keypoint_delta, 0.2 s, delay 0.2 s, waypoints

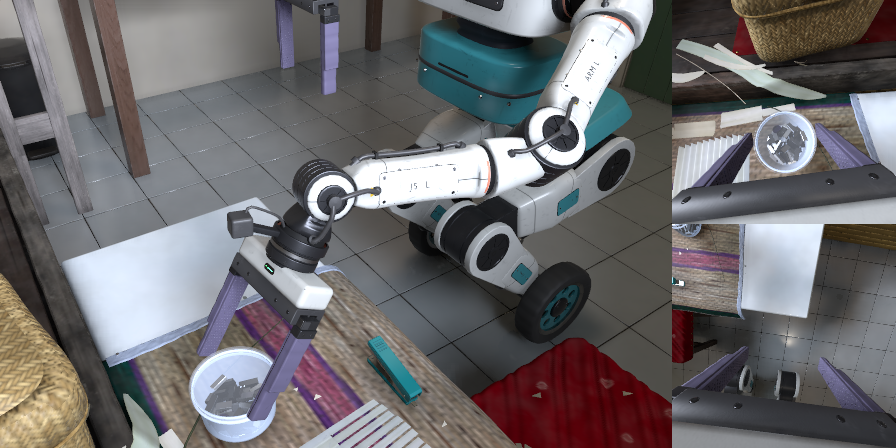R -50 395 990, 0 100 0, -55 0 84, 128. L -127 585 488, -44 83 -35, -62 0 79, 114. Camera 662, 0 59 81, 100 0 0

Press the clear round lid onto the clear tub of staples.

R500500500 L500504502490498507509498487
